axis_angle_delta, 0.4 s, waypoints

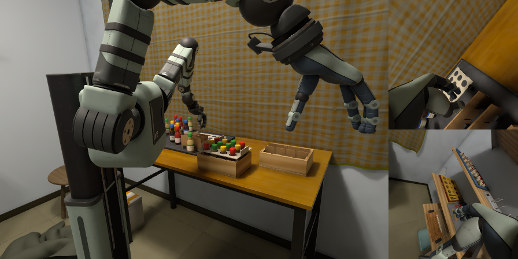R 470 -306 379, 0 0 -100, 100 0 0, 81, tips 13 -10 103, 18 89 104, 3 90 105, -11 90 102. L 214 630 135, 1 0 -100, -50 -86 -1, 13, tips 13 -26 104, 20 -52 106, 6 -52 105, -8 -34 56. Base. Camera 310 -656 472, -11 96 -27, 99 10 -4

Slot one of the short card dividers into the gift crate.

right position: 0.1 0.0 0.0
left position: -3.0 2.0 -2.0; rotation: -0.63 0.43 -0.65 0.6; thumb: 0.0 0.1 0.0; index: 0.0 0.0 0.0; middle: 0.0 0.0 0.0; ring: 0.0 0.0 0.0
base: 0.0 0.0 0.0
